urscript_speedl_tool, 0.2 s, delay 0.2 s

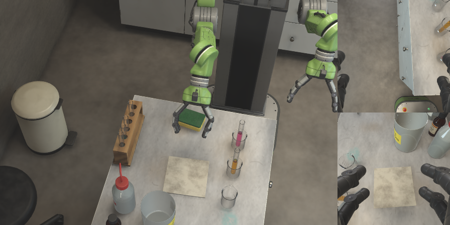R 76 1446 999, -15 71 -69, -98 -2 19, 73, tips 18 -45 147, 18 45 147, -18 45 147, -18 -45 146. L 479 1407 1089, -14 85 -50, -96 0 26, 126, tips 18 74 147, 18 -74 147, -18 -74 147, -18 74 147. Camera 1673, 0 80 60, 100 0 0

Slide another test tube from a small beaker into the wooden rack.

speedl(in_tool([0.016, -0.228, 0.025, 0.17, -0.09, -0.18]), a=5) # right
rq_move(106) # right
set_thumb([0.000, 0.000, 0.000]) # right
set_index([0.000, 0.000, 0.000]) # right
set_middle([0.000, 0.000, 0.000]) # right
set_ring([0.000, 0.000, 0.000]) # right
speedl(in_tool([0.000, 0.000, 0.000, 0.00, 0.00, 0.00]), a=5) # left
rq_move(0) # left
set_thumb([0.000, 0.000, 0.000]) # left
set_index([0.000, 0.000, 0.000]) # left
set_middle([0.000, 0.000, 0.000]) # left
set_ring([0.000, 0.000, 0.000]) # left
